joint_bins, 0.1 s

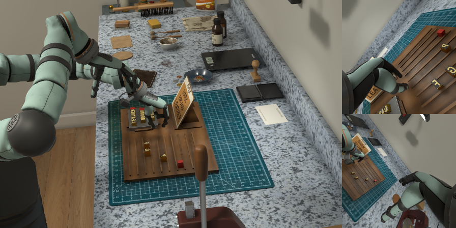R joints 115 83 -60 120 134 -115 103, 419 -207 326, 0 0 -100, 100 0 0, 81, tips 13 -10 103, 18 89 104, 3 90 105. L joints 77 34 -55 94 76 -102 91, 573 32 64, 0 2 -100, -99 16 1, 9, tips 13 -24 105, 13 -56 105, 5 -36 61. Torso joints 238. Base. Camera 260 -1457 952, 20 85 -49, 96 -27 -6

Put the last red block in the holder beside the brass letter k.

128 128 128 128 128 128 128 255 128 128 128 128 128 128 128 128 128 133 116 126 116 125 129 129 30 128 128 128 128 128 128 128 128 128 128 128 128 128
